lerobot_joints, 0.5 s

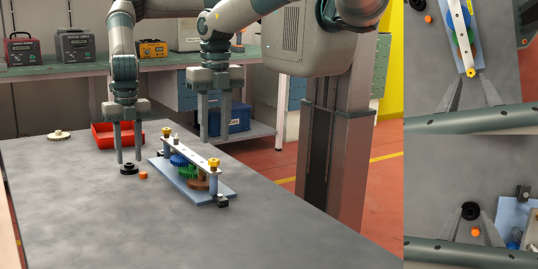R joints 92 18 -119 93 -89 61 -12, 604 -67 842, 0 0 -100, -100 6 0, 43. L joints 110 42 -122 128 90 -67 -12, 474 202 966, 1 0 -100, -100 8 -1, 43. Torso joints 746. Base. Camera 958 1064 1286, -44 -84 -30, -89 46 0
{"right_j1.pos": 92.2, "right_j2.pos": 18.1, "right_j3.pos": -118.8, "right_j4.pos": 93.0, "right_j5.pos": -89.4, "right_j6.pos": 61.4, "right_j7.pos": -12.3, "right_grip.pos": 34, "left_j1.pos": 109.9, "left_j2.pos": 41.6, "left_j3.pos": -121.9, "left_j4.pos": 128.4, "left_j5.pos": 90.0, "left_j6.pos": -66.7, "left_j7.pos": -12.1, "left_grip.pos": 33, "t1.pos": 746.0, "forward.pos": 0.0, "left.pos": 0.0, "turn_left.pos": 0.0}

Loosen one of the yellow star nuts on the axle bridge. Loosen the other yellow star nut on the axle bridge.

{"right_j1.pos": 99.8, "right_j2.pos": 22.4, "right_j3.pos": -117.2, "right_j4.pos": 107.4, "right_j5.pos": -88.4, "right_j6.pos": 64.7, "right_j7.pos": 19.2, "right_grip.pos": 34, "left_j1.pos": 107.3, "left_j2.pos": 41.4, "left_j3.pos": -122.5, "left_j4.pos": 127.7, "left_j5.pos": 87.2, "left_j6.pos": -65.7, "left_j7.pos": -34.1, "left_grip.pos": 33, "t1.pos": 745.7, "forward.pos": 0.1, "left.pos": 0.1, "turn_left.pos": 0.0}
